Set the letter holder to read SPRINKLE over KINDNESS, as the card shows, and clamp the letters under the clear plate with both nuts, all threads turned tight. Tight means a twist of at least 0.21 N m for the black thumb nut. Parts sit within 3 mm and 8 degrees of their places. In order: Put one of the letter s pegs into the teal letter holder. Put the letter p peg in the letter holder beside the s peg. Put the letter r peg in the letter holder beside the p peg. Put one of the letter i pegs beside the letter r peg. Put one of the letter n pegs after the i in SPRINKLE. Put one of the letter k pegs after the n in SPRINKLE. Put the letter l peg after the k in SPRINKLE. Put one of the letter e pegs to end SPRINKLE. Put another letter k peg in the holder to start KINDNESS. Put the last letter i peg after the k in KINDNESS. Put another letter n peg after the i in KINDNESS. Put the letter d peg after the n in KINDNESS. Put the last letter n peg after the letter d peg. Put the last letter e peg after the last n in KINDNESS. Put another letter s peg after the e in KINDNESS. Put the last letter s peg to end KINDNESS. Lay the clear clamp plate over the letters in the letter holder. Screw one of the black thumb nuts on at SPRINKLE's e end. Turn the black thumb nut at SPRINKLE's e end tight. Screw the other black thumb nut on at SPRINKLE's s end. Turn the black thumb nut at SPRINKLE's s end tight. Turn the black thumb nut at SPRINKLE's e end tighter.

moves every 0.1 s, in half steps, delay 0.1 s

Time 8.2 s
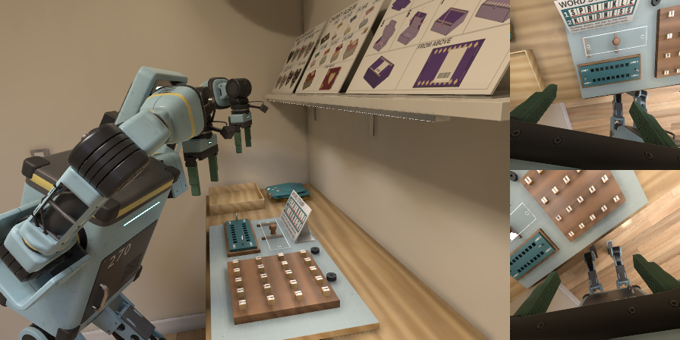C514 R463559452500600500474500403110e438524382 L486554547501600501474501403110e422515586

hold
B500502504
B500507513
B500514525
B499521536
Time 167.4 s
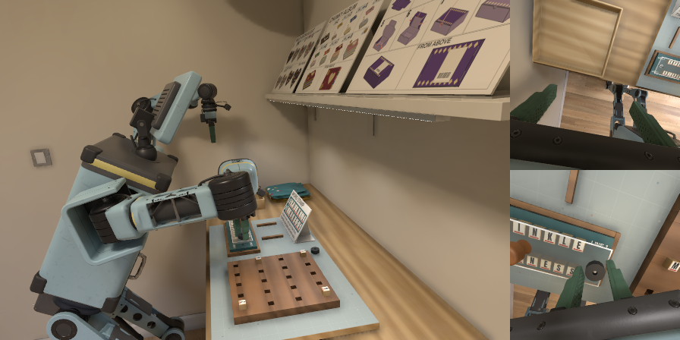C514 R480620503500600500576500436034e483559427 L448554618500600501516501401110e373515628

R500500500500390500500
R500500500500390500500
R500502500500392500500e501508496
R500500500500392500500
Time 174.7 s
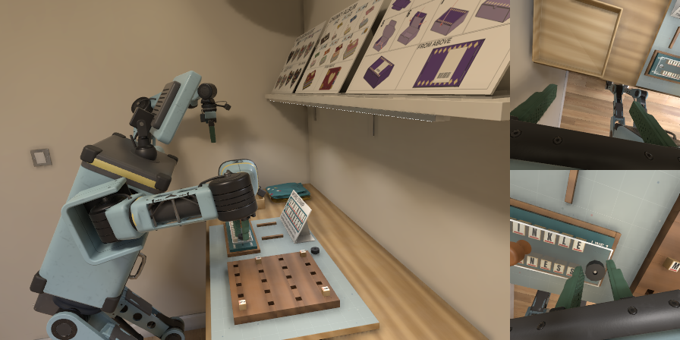C514 R480621503500600500576500436035e483560427 L448554618500600501516501401110e373515628

R500500500502390500500
R500500500502390500500e500508498
R500500500500392500500
R500500500500392500500
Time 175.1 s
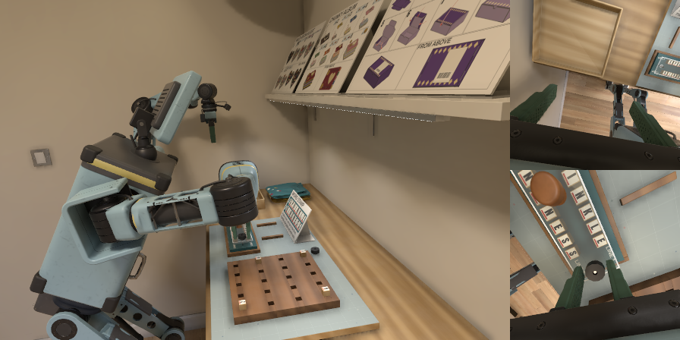C514 R480620503500600500599500513035e483562426 L448554618500600501516501401110e373515628

R500500500500390500500e502508502
R500500500500390498500
R500500500502392498500
R500500500500392500500e500504498
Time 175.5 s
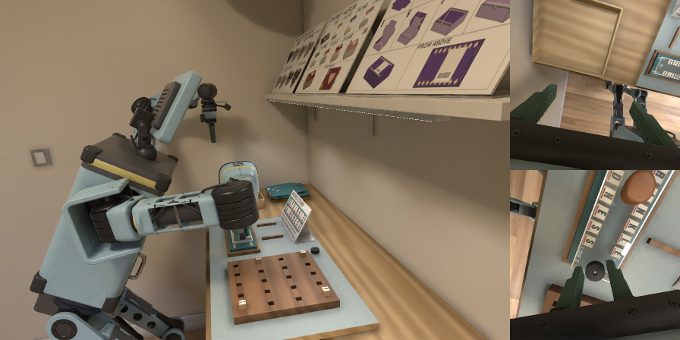C514 R480620503500600500565500576035e484563427 L448554618500600501516501401110e373515628

R500500500500390500500
R500500502500390500500
R500502500500392500500
R500500500500392500500e502506502
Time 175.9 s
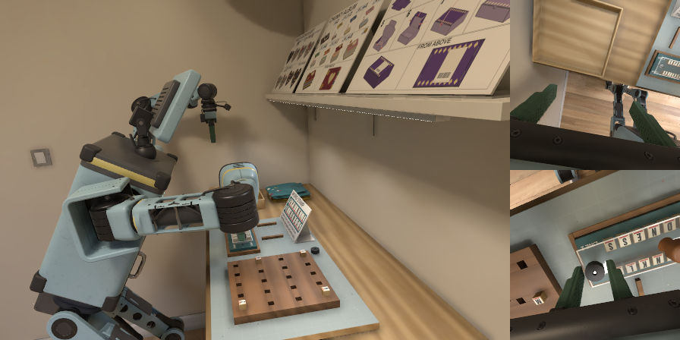C514 R480621503500600500487500599035e484565427 L448554618500600501516501401110e373514629

R500500500500392500500
R500500500502390500500e500506500
R502498500502390500500
R500502500500392500500
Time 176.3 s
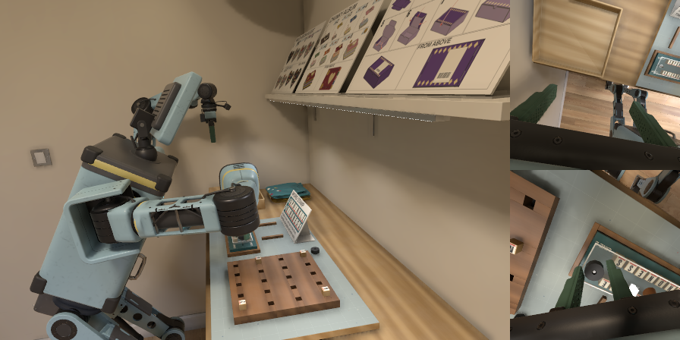C514 R480620503500600500413500549035e484568426 L448554618500600501516501401110e373515628

R500500500500416500500e500504498
R500500500500460500500
hold
hold
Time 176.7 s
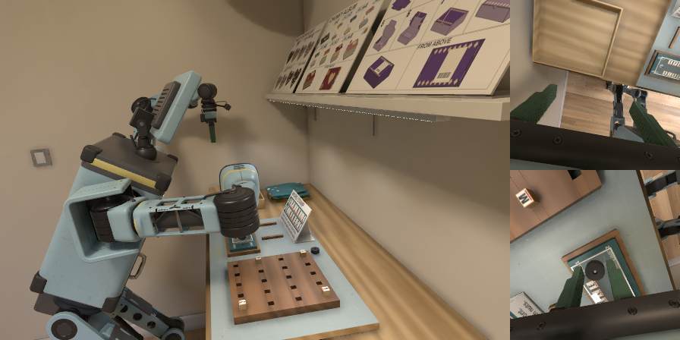C514 R480621503500600500401500512035e484568427 L448554618500600501516501401110e373515628

R500500500500500500488
hold
hold
hold
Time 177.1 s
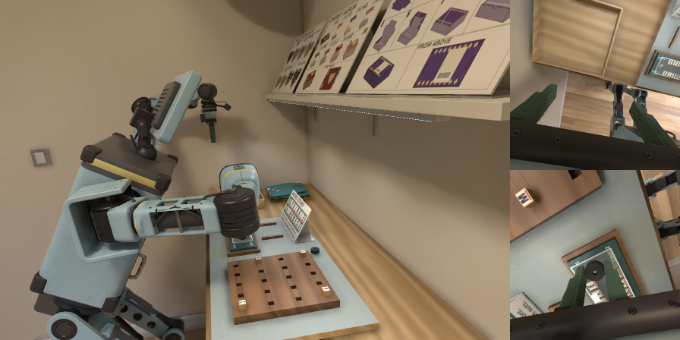C514 R480621503500600500401500512027e484568427 L448554618500600501516501401110e373515628

R500500500500526500500
R500500500500570500494
R500500500500600500500e498488498
R500500500500608500500
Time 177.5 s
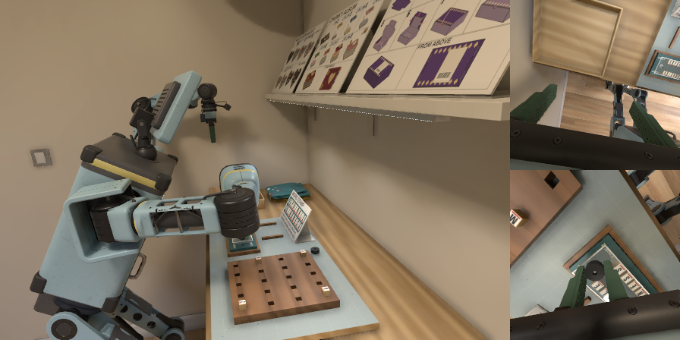C514 R480621503500600500416500554027e484567426 L448554618500600501516501401110e373514629

R498500500500608500500
R498500500500608500500
R498500500500608500500e499490504
R498500500500610500500
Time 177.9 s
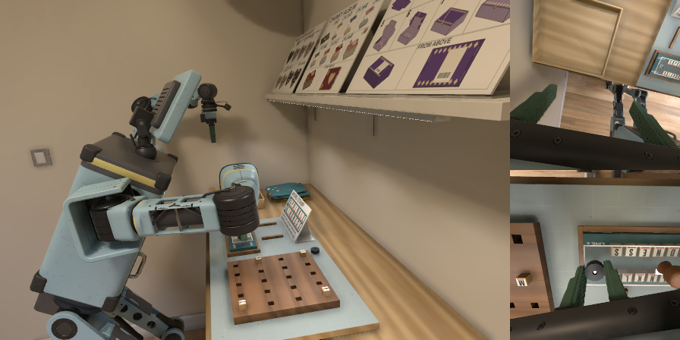C514 R480621503500600500473500596027e484567426 L448554618500600501516501401110e373514629

R498500500500610502500e498488500
R500500500500608502500
R500500502498610500500
R500500502498610500500e501490506
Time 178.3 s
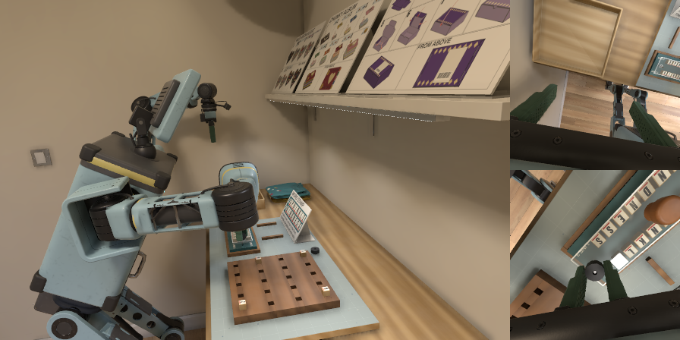C514 R480621503500600501553499585027e483564426 L448554618500600501516501401110e373514629

R500500502500608502500
R500500502500610502500
R500500502500610500500e500488502
R500500502500610500500
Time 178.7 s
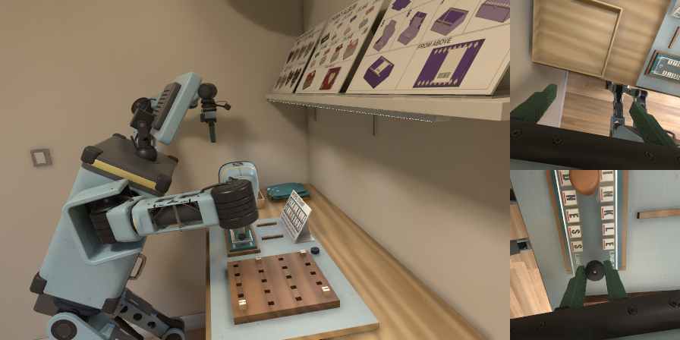C514 R480621503500600500600500507027e483562426 L448554618500600501516501401110e373515628

R502500502500608500500e498486502
R502500502500608500500
R502500502500610500500e498486500
R502500500500610500500
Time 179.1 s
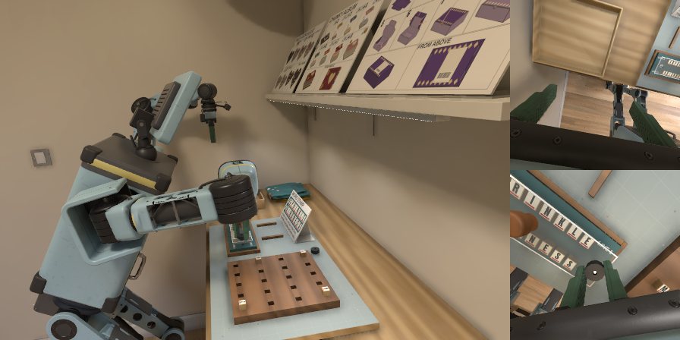C514 R480621503500600500572500431027e483559427 L448554618500600501516501401110e373514628

R502500500500610500500
R502500500500610500500e497488504
R502500500500608500500
R502500500500608500500e497484506
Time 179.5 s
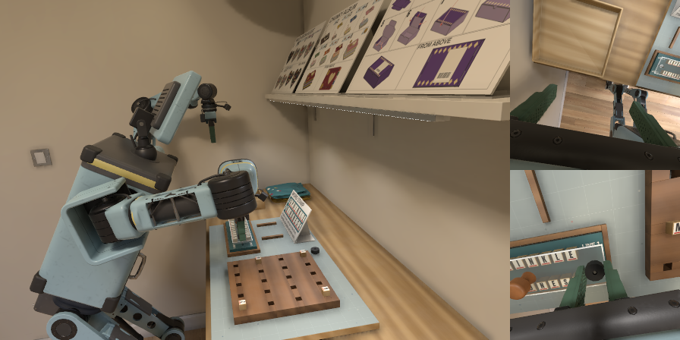C514 R480621503500600500498500400027e482557427 L448554618500600501516501401110e373515628

R502500500498610500500
R502500500498610500500e497484504
R502500500500610500500
R502500498500610500500e496484501
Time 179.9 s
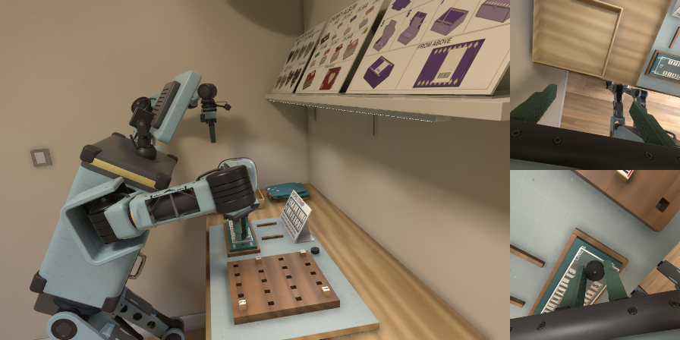C514 R480621503500600500424500435027e482554427 L448554618500600501516501401110e373515628

R502500498500584502500
R500500498500540500500
hold
hold
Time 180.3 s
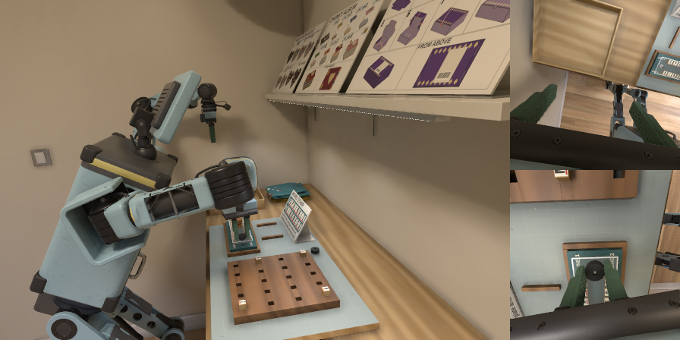C514 R480621503500600500405500468027e481552428 L448554618500600501516501401110e373514628

hold
R500500498500498500510
R500500498500498500507
hold
hold
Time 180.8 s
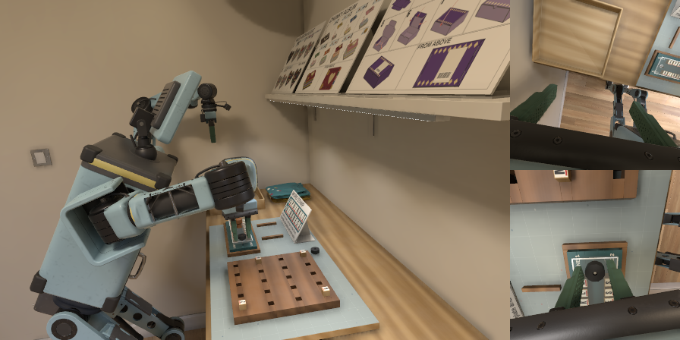C514 R480621503500600500405500468034e481552427 L448554618500600501516501401110e373514628

R500500502500476500500
R500500502500432500500
R500500500500400500500e502508500
R500500498500392500500
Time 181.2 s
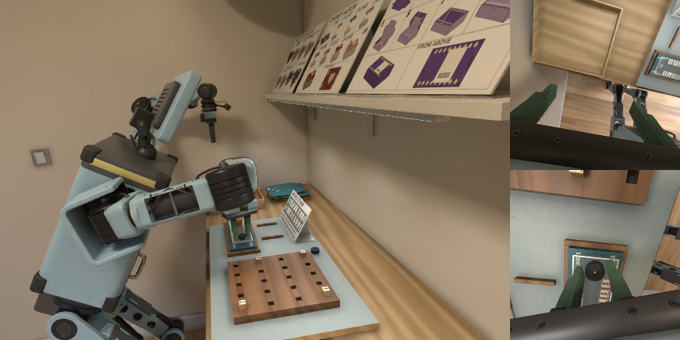C514 R480621503500600500422500438034e482554427 L448554618500600501516501401110e373515628

R500498500500392500500
R500500500500392500500
R500502500500392500500e502510498
R500500500500392500500
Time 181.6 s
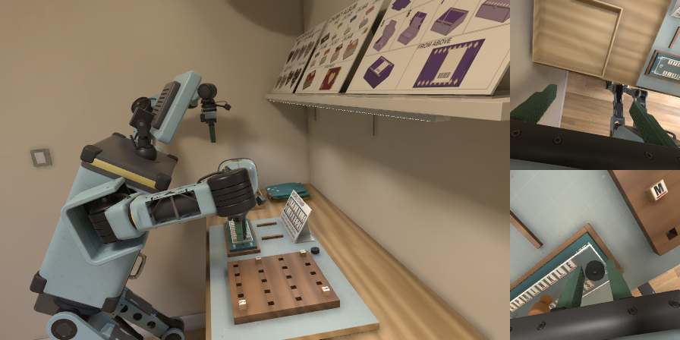C514 R480621503500600500483500402034e482557427 L448554618500600501516501401110e373515628

R500500500500416500500
R500500500500460500500
hold
R500500500
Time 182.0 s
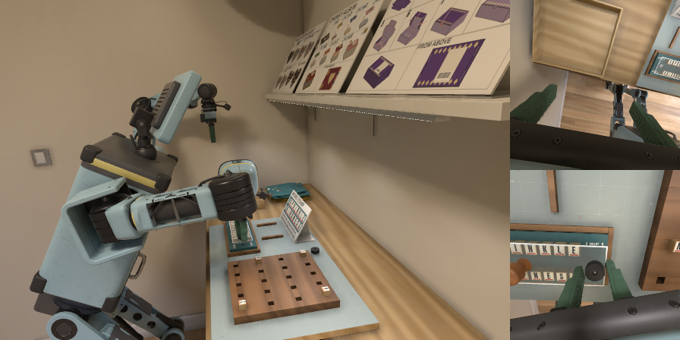C514 R480621503500600500541500409034e483558427 L448554618500600501516501401110e373514628

R500500500500500500489
hold
hold
hold
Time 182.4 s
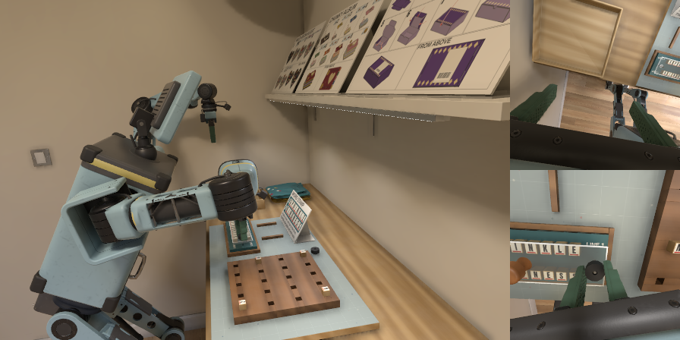C514 R480621503500600500541500409027e483558427 L448554618500600501516501401110e373514628

R500500500500526500500
R500500500500568500495e498488502
R500500500500598500500
R500500500500606500500
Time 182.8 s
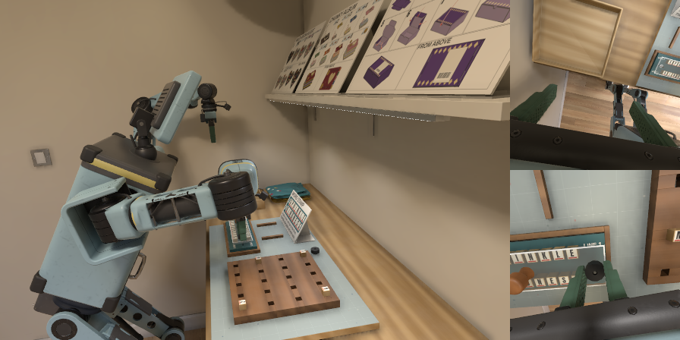C514 R480621503500600500508500400026e482557427 L448554618500600501516501401110e373514628

R500500500500608500500e497486506
R500500500500608500500
R500500500500606500500e496482501
R500500500498608500500
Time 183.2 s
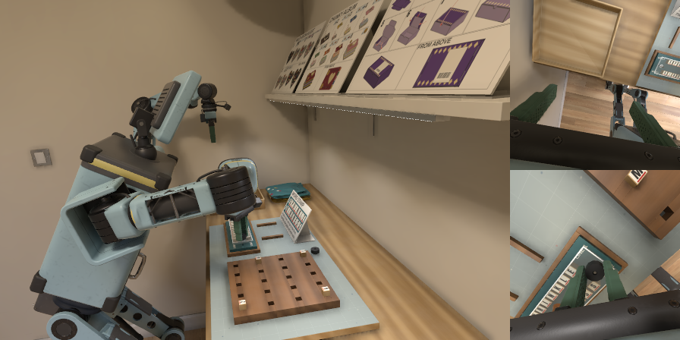C514 R480621503500600500432501426026e482553427 L448554618500600501516501401110e373515628

R500500500498584500514
R500500500500540500500
hold
hold
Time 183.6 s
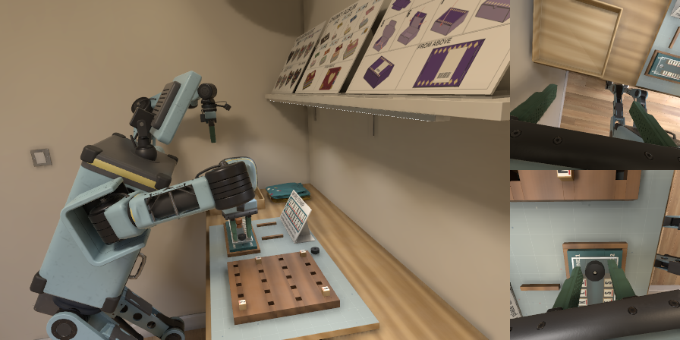C514 R480621503500600500406500467040e481552428 L448554618500600501516501401110e373515628

R500500500500474500500
R500500500500430500500e502508500
R500500500500400500500
R500500500500392502500e503510496
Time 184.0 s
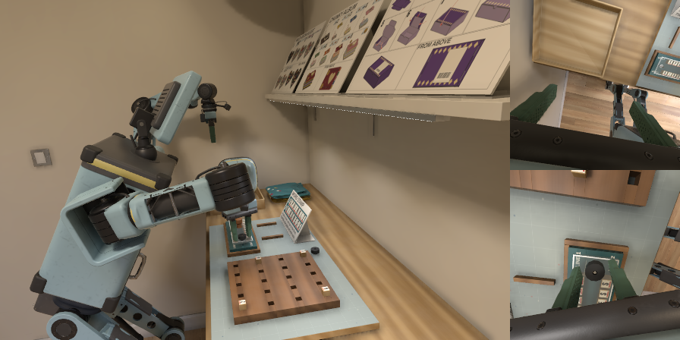C514 R480621503500600500417500444040e482553428 L448554618500600501516501401110e373515628

R500502500500390502500
R500500500500390500500
R500500500500392500500e503512496
R500500500502392500500
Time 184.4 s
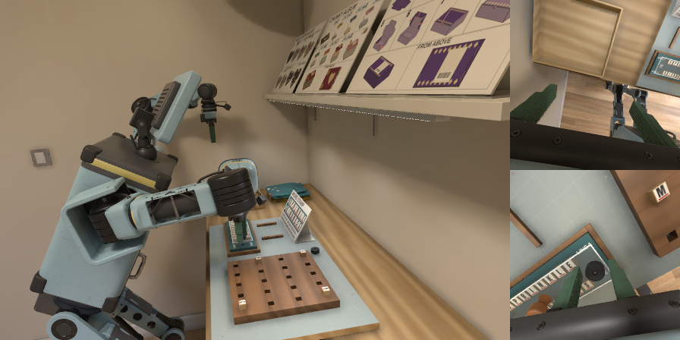C514 R480621503500600500495500400040e483557427 L448554618500600501516501401110e373515628

R500500500502390500500
R500500500500390500500e502510500
R500486500500416500500
R500462500500460500500
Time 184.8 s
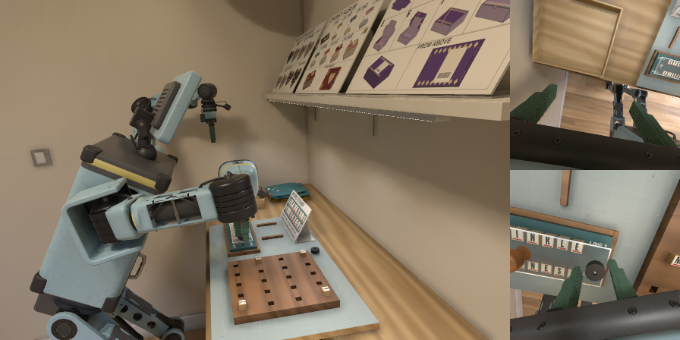C514 R480620503500600500569500428040e483559427 L448554618500600501516501401110e373514628

R512454498500484500500
R535466494500482500500
R561482488500476500500
R584492483500474500500e499504494
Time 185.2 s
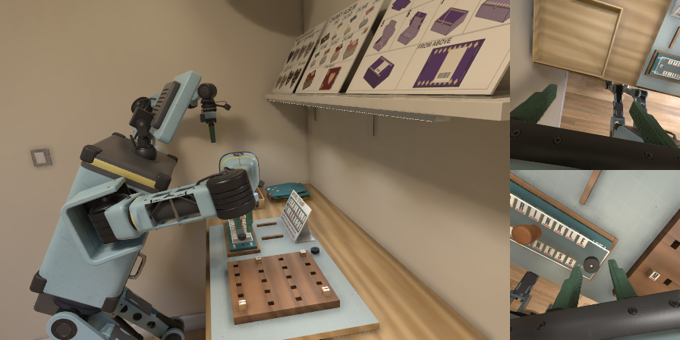C514 R484613502500600500580500440040e482557426 L448554618500600501516501401110e373514628

R596498481500472500500e501508496
R599500479500472498500e503510505
R601502480500472498500e505510509
R600502482500472498500
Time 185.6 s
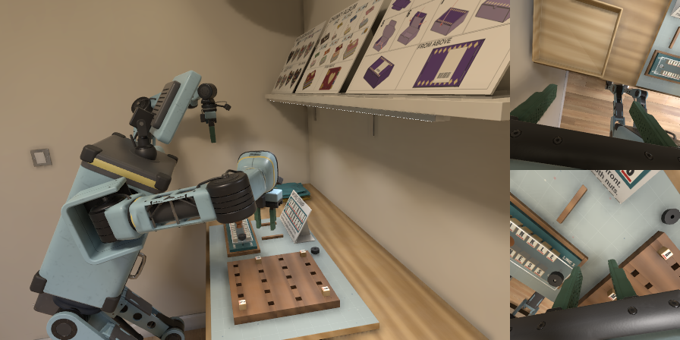C514 R503612498499600500591501458040e482559424 L448554618500600501516501401110e373515629

R598504481500472498500
R598510481498472498500
R596520481498472498500
R586534483500472498500
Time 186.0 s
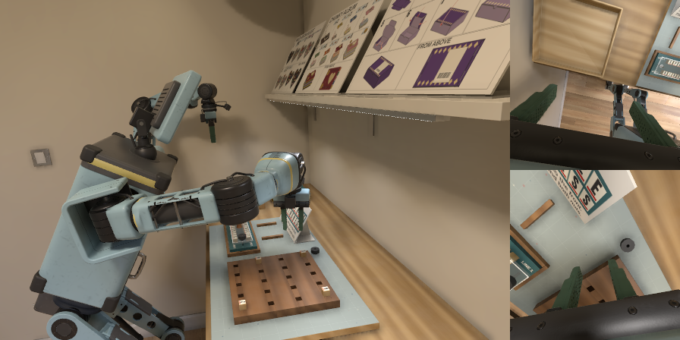C514 R528613493499600500598500481040e485563431 L448554618500600501516501401110e373514629

R565540488500472498500
R535540496500472498500e505518519
R512530500500478498500e503506509
R504512501e502504502
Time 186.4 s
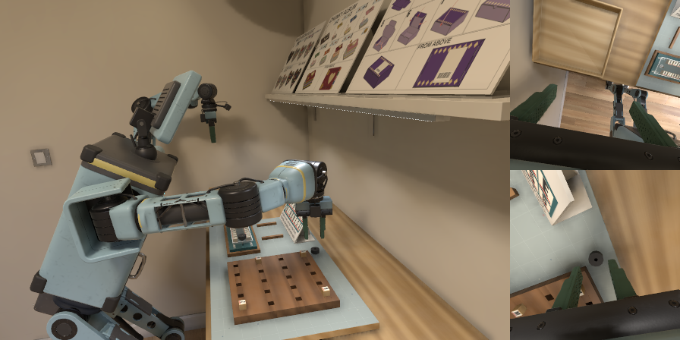C514 R539620491499600500600501500040e486567436 L448554618500600501516501401110e373515628

R500502500
hold
hold
hold
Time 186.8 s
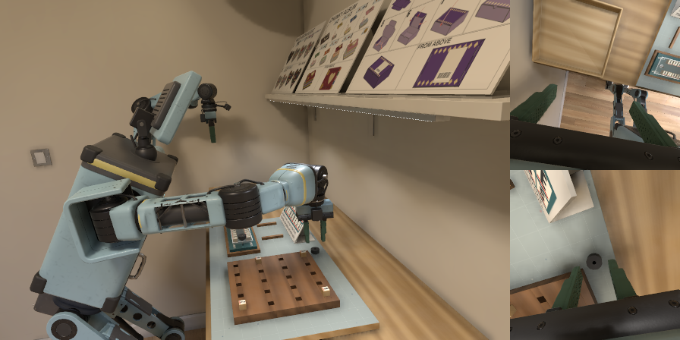C514 R539622491500600500600500504040e486568436 L448554618500600501516501401110e373515628

R498528500
R496552497
R498548498
R500528498
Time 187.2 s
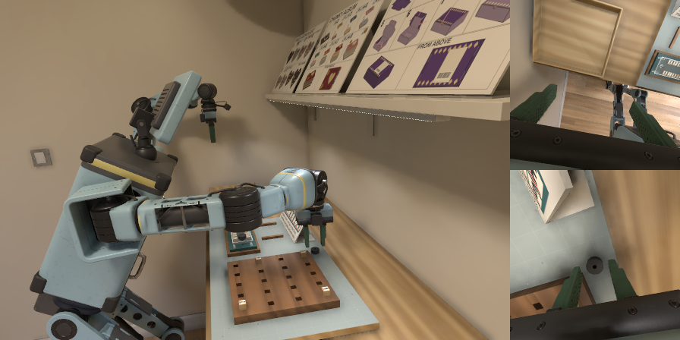C514 R539629490500600500600500504040e486572435 L448554618500600501516501401110e373515628

R500514500
hold
hold
R500500500500500500480
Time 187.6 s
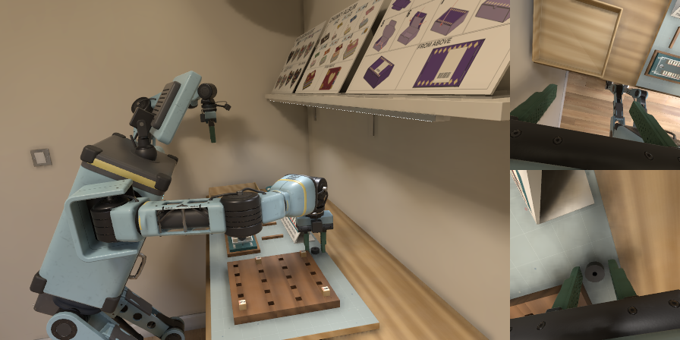C514 R539632490500600500600500504040e486573435 L448554618500600501516501401110e373515628

hold
hold
hold
R500496500
